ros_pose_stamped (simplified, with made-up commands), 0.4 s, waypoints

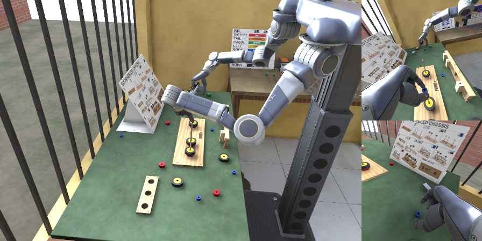R 454 -448 37, -7 42 -91, 96 26 5, 29, tips 15 16 124, 15 75 126, 6 44 74, -10 41 66, -21 39 60. L 469 47 156, -39 -16 -91, -26 96 -6, 5, tips 16 -31 125, 16 -58 126, 7 -44 68, -10 -41 61, -21 -40 55. Base. Camera 424 1051 776, 8 -84 -53, -99 -10 1
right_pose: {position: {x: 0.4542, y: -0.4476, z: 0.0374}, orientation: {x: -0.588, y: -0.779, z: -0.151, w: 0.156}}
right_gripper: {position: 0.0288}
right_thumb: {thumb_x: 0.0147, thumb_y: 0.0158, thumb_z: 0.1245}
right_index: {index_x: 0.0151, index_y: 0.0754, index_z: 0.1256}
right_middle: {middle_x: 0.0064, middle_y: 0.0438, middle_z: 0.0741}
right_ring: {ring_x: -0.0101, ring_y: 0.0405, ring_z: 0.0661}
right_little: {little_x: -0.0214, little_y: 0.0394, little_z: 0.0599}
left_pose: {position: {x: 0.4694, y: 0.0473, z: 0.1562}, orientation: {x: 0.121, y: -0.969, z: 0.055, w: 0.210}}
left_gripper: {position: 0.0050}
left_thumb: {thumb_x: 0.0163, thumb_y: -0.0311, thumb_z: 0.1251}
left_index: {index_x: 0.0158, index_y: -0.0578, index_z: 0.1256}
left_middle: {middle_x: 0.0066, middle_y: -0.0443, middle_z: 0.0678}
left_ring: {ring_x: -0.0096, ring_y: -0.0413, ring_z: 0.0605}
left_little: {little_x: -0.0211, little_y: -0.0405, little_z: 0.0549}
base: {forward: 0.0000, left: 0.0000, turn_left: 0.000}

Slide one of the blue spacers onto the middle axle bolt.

right_pose: {position: {x: 0.4543, y: -0.4476, z: 0.0375}, orientation: {x: -0.588, y: -0.779, z: -0.151, w: 0.156}}
right_gripper: {position: 0.0188}
right_thumb: {thumb_x: 0.0148, thumb_y: 0.0231, thumb_z: 0.1235}
right_index: {index_x: 0.0153, index_y: 0.0670, index_z: 0.1246}
right_middle: {middle_x: 0.0064, middle_y: 0.0434, middle_z: 0.0715}
right_ring: {ring_x: -0.0100, ring_y: 0.0402, ring_z: 0.0635}
right_little: {little_x: -0.0214, little_y: 0.0393, little_z: 0.0570}
left_pose: {position: {x: 0.4694, y: 0.0473, z: 0.0749}, orientation: {x: 0.121, y: -0.969, z: 0.055, w: 0.210}}
left_gripper: {position: 0.0000}
left_thumb: {thumb_x: 0.0173, thumb_y: -0.0378, thumb_z: 0.1229}
left_index: {index_x: 0.0163, index_y: -0.0525, index_z: 0.1244}
left_middle: {middle_x: 0.0065, middle_y: -0.0442, middle_z: 0.0674}
left_ring: {ring_x: -0.0098, ring_y: -0.0412, ring_z: 0.0599}
left_little: {little_x: -0.0210, little_y: -0.0399, little_z: 0.0545}
base: {forward: -0.0001, left: -0.0001, turn_left: 0.000}
